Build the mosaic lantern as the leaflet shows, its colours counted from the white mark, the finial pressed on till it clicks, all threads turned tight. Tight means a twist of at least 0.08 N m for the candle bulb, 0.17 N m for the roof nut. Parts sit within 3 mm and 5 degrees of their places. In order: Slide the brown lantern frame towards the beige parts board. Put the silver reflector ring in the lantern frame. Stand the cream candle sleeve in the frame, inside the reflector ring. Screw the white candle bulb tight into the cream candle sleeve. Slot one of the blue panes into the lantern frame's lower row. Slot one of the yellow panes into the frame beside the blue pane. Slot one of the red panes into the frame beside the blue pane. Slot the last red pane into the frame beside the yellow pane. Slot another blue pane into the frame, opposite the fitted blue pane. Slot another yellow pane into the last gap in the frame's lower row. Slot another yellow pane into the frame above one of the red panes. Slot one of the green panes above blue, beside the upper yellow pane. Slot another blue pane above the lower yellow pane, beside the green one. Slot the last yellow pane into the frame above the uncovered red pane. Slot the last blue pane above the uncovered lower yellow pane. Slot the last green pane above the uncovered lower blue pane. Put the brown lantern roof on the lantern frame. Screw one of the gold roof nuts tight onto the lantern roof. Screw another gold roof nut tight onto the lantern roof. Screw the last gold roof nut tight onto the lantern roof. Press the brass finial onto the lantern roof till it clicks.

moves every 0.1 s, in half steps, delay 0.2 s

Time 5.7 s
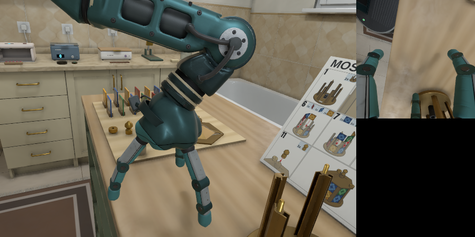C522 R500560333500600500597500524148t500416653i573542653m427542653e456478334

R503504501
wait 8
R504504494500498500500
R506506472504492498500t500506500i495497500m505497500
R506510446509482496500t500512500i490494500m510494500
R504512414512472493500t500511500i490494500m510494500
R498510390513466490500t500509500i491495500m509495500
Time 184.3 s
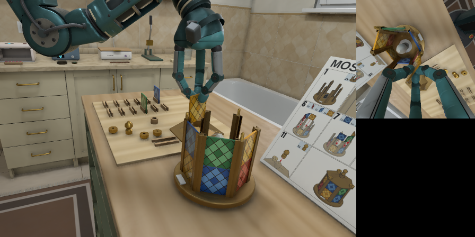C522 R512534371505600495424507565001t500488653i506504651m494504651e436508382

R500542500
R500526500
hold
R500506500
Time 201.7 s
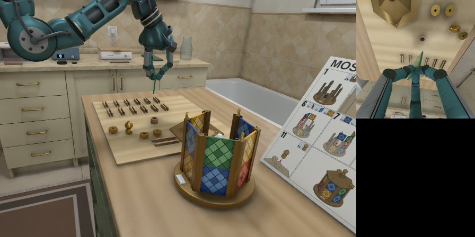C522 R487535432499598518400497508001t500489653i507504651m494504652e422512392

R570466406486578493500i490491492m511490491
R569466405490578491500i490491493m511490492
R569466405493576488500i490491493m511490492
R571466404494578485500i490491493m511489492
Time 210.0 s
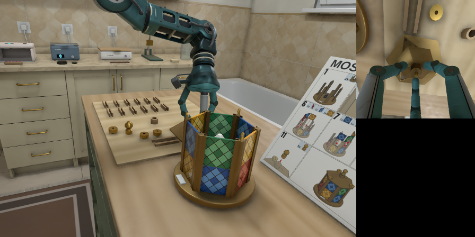C522 R519563415500600500490500599041t500471653i525514652m475514653e461485407

hold
Rt500505500i496498500m504497500
Rt500505500i496498500m505497500
Rt500505500i496498500
Rt500505500i496498500m505497500
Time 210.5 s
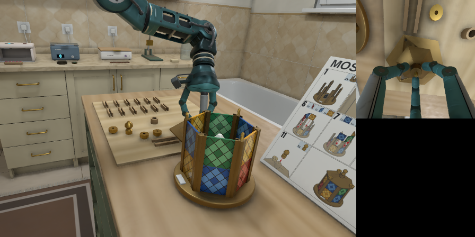C522 R519563415500600500490500599030t500477653i521512652m480512653e461485407

Rt500505500i496498500m505497500
Rt500505500i496498500m505497500
Rt500505498i494496497m507496497
Rt500514492i481489489m519489488
Rt500523486i471483479m529483478
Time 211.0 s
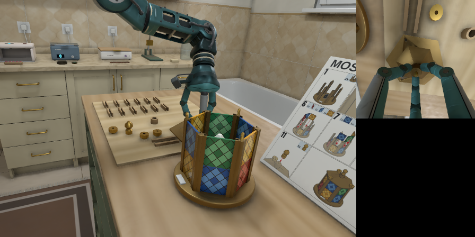C522 R519563415500600500490500599022t500482653i518510653m483510654e461485407

Rt500525484i469482476m532482475
R503494501t500524485i469482477m531482476
R503476501t500524486
R503454497498498501500
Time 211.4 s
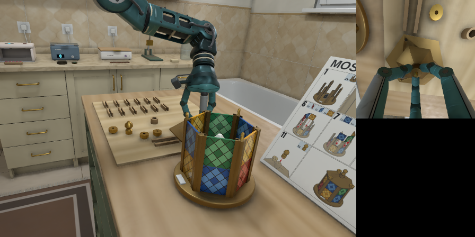C522 R519563415499600500490500599019t500483651i516509652m485509652e461485407

R502434488498492501500
R503420475498484501500
R502412462498476501500
R505408450496470502500
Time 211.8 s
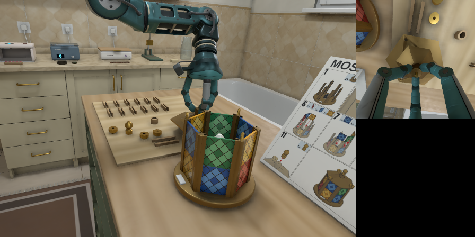C522 R520550413499600499484501599019t500483651i516509652m485509652e457490404

R507406439496464502500
R508412425498458501500
R509424412499454503500
R512438398501452502500
